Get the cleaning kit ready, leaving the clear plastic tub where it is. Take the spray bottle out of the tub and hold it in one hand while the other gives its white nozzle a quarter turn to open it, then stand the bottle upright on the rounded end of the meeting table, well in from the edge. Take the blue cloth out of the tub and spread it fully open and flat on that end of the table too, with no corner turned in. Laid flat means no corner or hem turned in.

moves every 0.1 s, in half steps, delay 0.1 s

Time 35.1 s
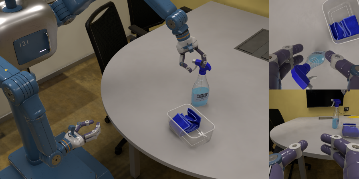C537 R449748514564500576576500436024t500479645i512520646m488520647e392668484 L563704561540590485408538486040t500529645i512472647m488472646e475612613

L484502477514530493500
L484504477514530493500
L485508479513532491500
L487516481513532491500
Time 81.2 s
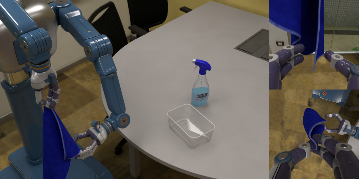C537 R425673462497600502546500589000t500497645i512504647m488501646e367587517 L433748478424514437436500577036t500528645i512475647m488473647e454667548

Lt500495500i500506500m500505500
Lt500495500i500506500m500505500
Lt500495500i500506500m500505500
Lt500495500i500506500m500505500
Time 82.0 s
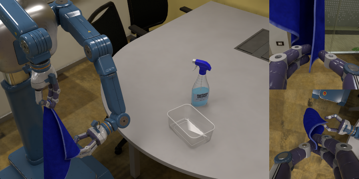C537 R425673462497600502546500589000t500497645i512504647m488501646e367587517 L433748478424514437436500577012t500516645i512488647m488485647e454667548

Lt500495500i500506499m500505500
Lt500495500i500506499m500505500
Lt500495500i500506500m500505500
Lt500495500i500505500m500505500
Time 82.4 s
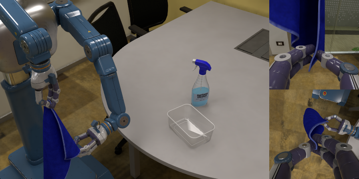C537 R425673462497600502546500589000t500497645i512504647m488501646e367587517 L433748478424514437436500577000t500510645i512495647m488490647e454667548

Lt500494500m500505500
Lt500493499m500506500
Lt500497498i500504498m500504499
Lt500483491i500515493m500512494
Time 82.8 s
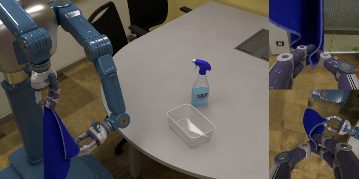C537 R425673462497600502546500589000t500497645i512504647m488501646e367587517 L433748478424514437436500577000t500508647i512495648m488495648e454667548

Lt500471482i500525486m500521488
Lt500464475i500530482m500527484
Lm500526484
hold
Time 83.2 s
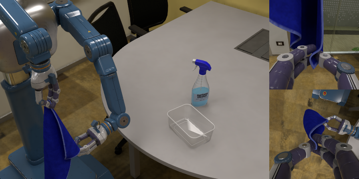C537 R425673462497600502546500589000t500497645i512504647m488501646e367587517 L433748478424514437436500577000t500506646i512496648m488497646e454667548

hold
hold
hold
hold
hold
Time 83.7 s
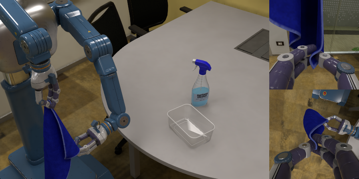C537 R425673462497600502546500589000t500497645i512504647m488501646e367587517 L433748478424514437436500577000t500506646i512497648m488498646e454667548

hold
hold
hold
hold
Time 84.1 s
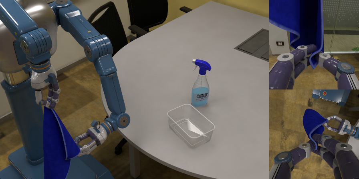C537 R425673462497600502546500589000t500497645i512504647m488501646e367587517 L433748478424514437436500577000t500506646i512497648m488498646e454667548

R496498504500504500500 L495494508502500500500
R496498506500512500500 L495492514506500500500
R498500506502522502500 L497492522508500499500
R498500506504528502500 L498490528510502499500
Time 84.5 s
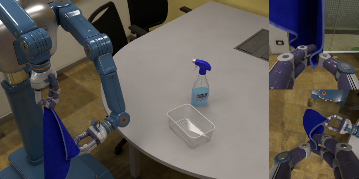C537 R425673462497600502550500587000t500497645i512504647m488501646e367587517 L433748479424515437436499577000t500506646i512497648m488498646e454665548

R498502506504532502500 L500488530514502501500
R499502508504534502500 L498488532514502501500
R497502508504536502500 L496488532514502499500
R497502508502536504500 L498488532514502499500
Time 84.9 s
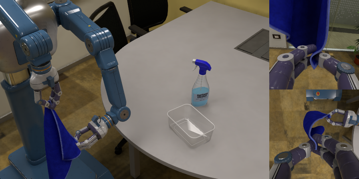C537 R425674463496600506569499572000t500496645i512504647m488502646e368587515 L433747486423521440437491577000t500506646i512497647m488498646e456658549

R496502506502536504500 L498488532514502499500
R498502506504536502500 L498488532514502501500
R498502506504536502500 L498488532514504501500
R497502508504536502500 L498490534514504499500
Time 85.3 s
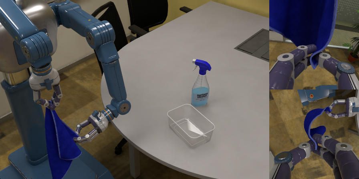C537 R425675463496599509586499550000t500497645i512504647m488502647e368588514 L433745492423528443438483576000t500506646i512497647m488498646e457651550

R497504510504534502500 L496490534514502499500
R499506510504536502500 L496486536516502501500
R499506510504536502500 L498486538516502501500
R497508510504534502500 L498488538514502501500m500524485
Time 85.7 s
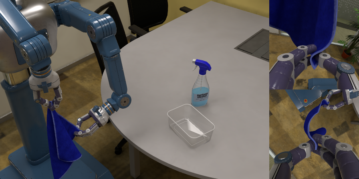C537 R426677464497599513597499525000t500497645i512504647m488502647e368588512 L433743500422534448439474575000t500506646i512497647m488498646e458645552

R497510512506536502500 L499488540514502501500
R499512512506536502500 L499488542516502501500
R499512514504534502500 L499488542516502501500
R499512514504534500500 L497488544516502501500
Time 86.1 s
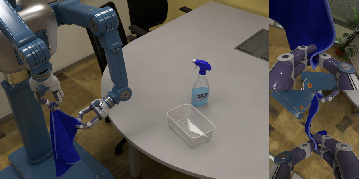C537 R426679466500598518600501497000t500497644i512504647m488502647e368588511 L434741508421539453439465572000t500506646i512497647m488498646e461639555

R497514514506536500500 L497486546516502501500
R497516516506536502500 L499486546516502501500
R497516516506536502500 L499486546518502501500
R499518516508534499500 L499486548518502501500
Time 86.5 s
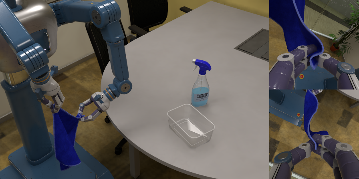C537 R426683469504598521596502471000t500497644i512504647m488502647e367588511 L434738518421544458440456567000t500506646i512497647m488498646e463633560

R499522520512534499500 L500484556520502501500
R498528524518530499500 L498484562524502500500
R498534528524524498500 L498480570526500500500
R500540530530516496500 L499478572528500500500
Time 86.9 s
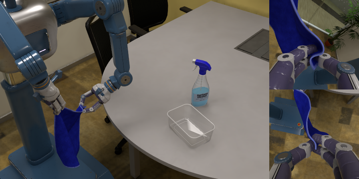C537 R426688473510595528585506448000t500497644i512504647m488502647e367589508 L434735530420550466441446560000t500506646i512497647m488498646e466627567

R500542530534508494500 L500480570528500498500
R500544530536502492500 L500482566528498498500
R500546532536496492500 L500484564526498498500
R500546532534494492500 L500488562526500498500
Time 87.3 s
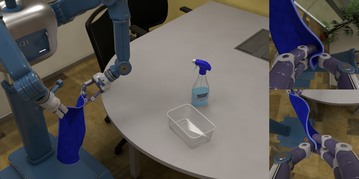C537 R427698479516585550582517445000t500496645i512504647m488502647e369595497 L435731545421556476440435547000t500506646i512497647m488498646e471619580

R500550536535494490500 L500490564526500496500
R500550536533496488500 L500492562524500496500
R500552538533496488500 L500496564526502498500
R501556540533494488500 L500500566526502498500
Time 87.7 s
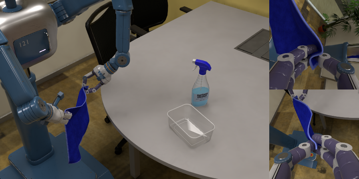C537 R428709487519568571585524454000t500496645i512504647m488502647e374607487 L435729558422561485438429535000t500506646i512497647m488499646e475616594

R503562544535494486500 L504504566526502496500
R505564546533496486500 L506506568526504496500
R507572552533498488500 L515514573524506494500
R512576555531500488500 L525522575523506490500
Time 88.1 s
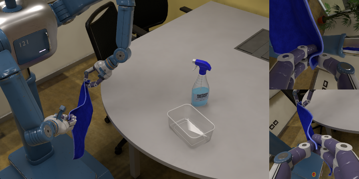C537 R429722496520546587590527465000t500496645i512504647m488502647e382626480 L435730571423563496438425523000t500506646i512497648m488499646e478617606

R518578559525504490500 L541534572519508487500
R524574557518506495500 L554542565513510483500
R527564550510510501500 L564546556509512479500
R529558546506512504500 L569548550505512480500
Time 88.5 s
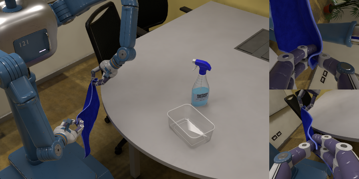C537 R433738508523526594591528469000t500496645i512504647m488502646e390649480 L444738583429570507432429518000t500506646i512497648m488499645e481624619

R531552542504512504500 L569546544503512480500
R531550542502512504500 L569546544503514478500
R531550544502514504500 L573548543501514478500
R531544544502514504500 L573544541499514478500
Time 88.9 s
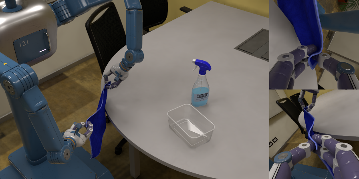C537 R441751517530523592587532464000t500496645i512504647m488502646e394662485 L460750591441580513424440523000t500506646i512497648m488499645e483630621

R533540548502512504500 L577538541496514476500
R535536550502512504500 L579532541496516476500
R535530552502514502500 L579526541494518476500
R535522550504514500500 L579520537492518476500
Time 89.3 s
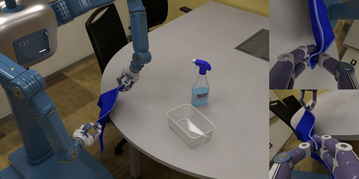C537 R449761527537522590583536457000t500496645i512504647m488502647e397672492 L477760598456588516418453533000t500505645i512497648m488499645e485635624

R533518550506512500500 L579516537492518476500
R533516550508512499500 L576512535491518479500t500467477
R533512548510510499500 L570508534491518481500
R531508546512510497500 L566506530491518481500
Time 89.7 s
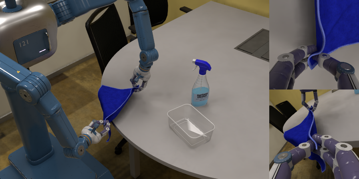C537 R458766537545518587579538452000t500496645i512504647m488502647e398680499 L496766604473595513417470547000t500505645i512497648m488499645e484638630

R529506544516510497500 L562502528491516481500
R525504543518508497500 L558500526491514483500
R518498537518506497500 L546498523491512485500
R510494527514504497500 L531496518493510488500
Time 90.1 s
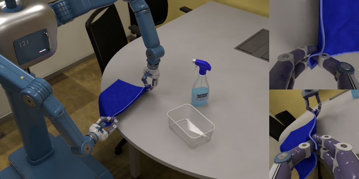C537 R465769545550509586577542451000t500496645i512504647m488502646e396692506 L510768608486599509420483558000t500505645i512497648m488499645e484641634

R499492516 L513492513
R492490506502502500500
L491492509
hold
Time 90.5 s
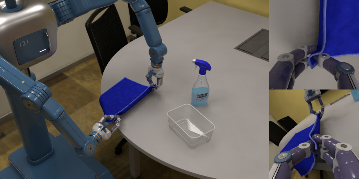C537 R468770549551502586576544453000t500496645i512504647m488502646e393699509 L517769609492600505423491563000t500505645i512497648m488499646e484642636

hold
hold
hold
hold
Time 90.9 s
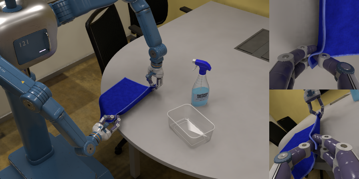C537 R468770549552502586576544453000t500496645i512504647m488502646e393699509 L517769609492600505423491563000t500505645i512497648m488499646e484642636

hold
hold
hold
hold
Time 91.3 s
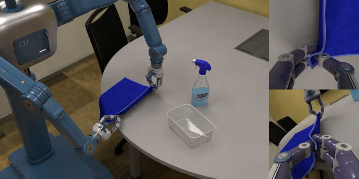C537 R468770549552502586576544453000t500496645i512504647m488502646e393699509 L517769609492600505423491563000t500505645i512497648m488499646e484642636

hold
hold
hold
Rt500531478i500474484m500475484
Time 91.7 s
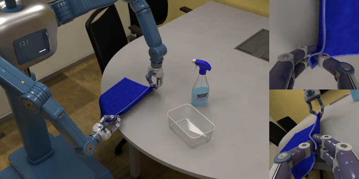C537 R468770549552502586576544453000t500496645i512504647m488502646e393699509 L517769609492600505423491563000t500505645i512497648m488499646e484642636

Rt500521486i500483490m500484490
Rt500502496i500500497m500502497
Rt500487500i500512499m500515500
Rt500484501i500514500m500517500
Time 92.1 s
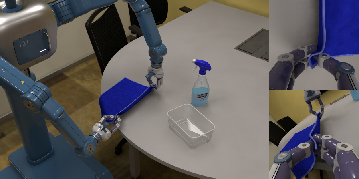C537 R468770549552502586576544453000t500496644i512505646m488503646e393699509 L517769609492600505423491563000t500505645i512497648m488499646e484642636

Rt500483502i500514501m500517501
Rt500492501i500507501m500508501
Rt500499500i500501500m500503501
R490490503t500502500 L495492510
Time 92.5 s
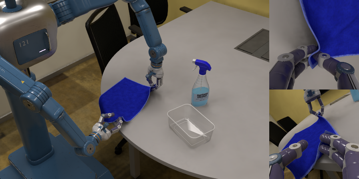C537 R468770549552502586576544453022t500479645i512519646m488518646e393699509 L517769609492600505423491563000t500505645i512497648m488499646e484642636

R486488495 L507492518502500498500
R477486483i500499500 L522494529504500496500
R470482468 L541496539506500496500
R465480458m500499500 L553498547506500496500
